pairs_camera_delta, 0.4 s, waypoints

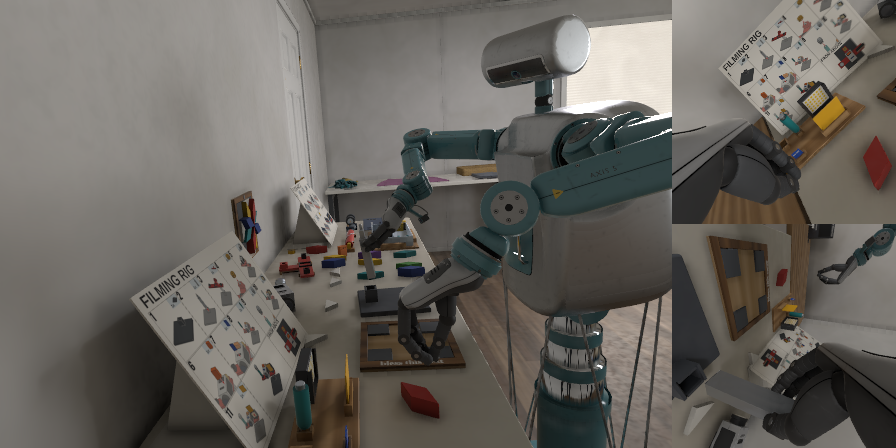R 83 52 1150, -72 66 23, -12 20 -97, 20, tips 15 28 124, 24 63 126, 7 63 125. L 130 177 604, 8 98 19, 99 -7 -8, 0, tips 15 -43 124, 24 -52 125, 7 -52 125. Base. Camera 454, -8 -98 -19

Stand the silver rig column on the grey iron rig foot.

R: position x=+11 y=+20 z=+16 rotation rx=+0.0 ry=-8.4 rz=+7.3 grip=-15 thumb thumb_x=+2 thumb_y=+23 thumb_z=-8 index index_x=-2 index_y=-12 index_z=-4 middle middle_x=-1 middle_y=-10 middle_z=-4 | L: position x=+0 y=+0 z=+0 thumb thumb_x=+0 thumb_y=-2 thumb_z=-1 index index_x=+0 index_y=+2 index_z=-1 middle middle_x=+0 middle_y=+1 middle_z=-1 | base forward=+0 left=+0 turn_left=+0.0
